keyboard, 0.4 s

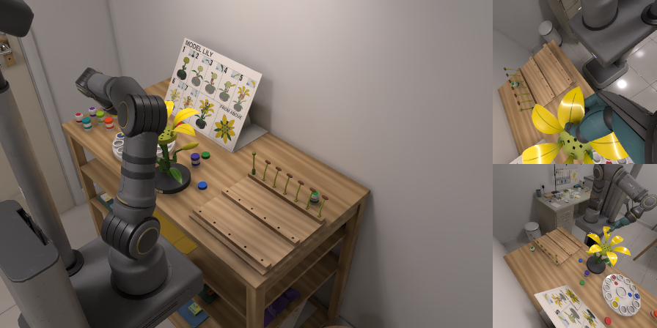R -261 751 1082, 72 40 56, -2 83 -56, 0, tips 14 35 102, 18 47 104, 4 46 101. Base. Camera 1022, 0 64 77, 100 0 0

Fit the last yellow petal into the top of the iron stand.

> d2 f1
